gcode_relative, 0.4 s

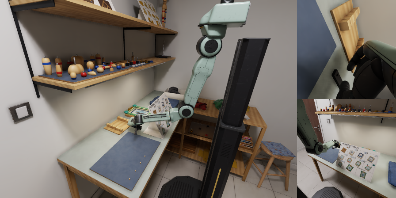R 568 -34 28, -7 -64 -76, 99 -10 0, 17, tips 22 31 129, 23 82 131, 8 52 90, -13 49 80. Base. Camera 34 889 741, 39 -84 -38, -90 -42 3

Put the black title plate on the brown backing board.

G91 G1 X-2.9 Y-3.2 Z-13.0 A0.5 B0.0 C-0.4 S10.3
M100 (thumb) 0.1 5.1 0.0
M100 (index) 0.0 -5.2 -0.1
